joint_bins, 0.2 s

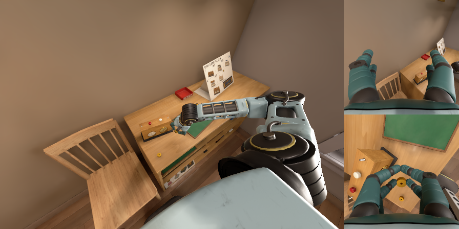R joints 45 76 -72 127 -134 66 35, 420 -289 113, 36 -4 -93, -86 -41 -31, 0, tips 18 -9 129, 19 5 128, -19 17 131, -19 -18 131. L joints 25 55 20 141 -98 66 -75, 435 197 561, 78 -60 -14, -61 -79 -1, 112, tips 19 66 131, 19 -66 131, -19 -66 131, -19 66 131. Torso joints 775. Base. Head -33 48. Camera 118 -43 673, 55 -37 -75, -55 -83 0

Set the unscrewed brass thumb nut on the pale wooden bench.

129 124 126 119 152 136 174 9 128 127 129 128 131 130 128 131 129 128 124 129 129 129 127 128 128 128 128 255 128 128 128 128 128 128 128 128 128 128 128 128 127 128 128 128 128 128
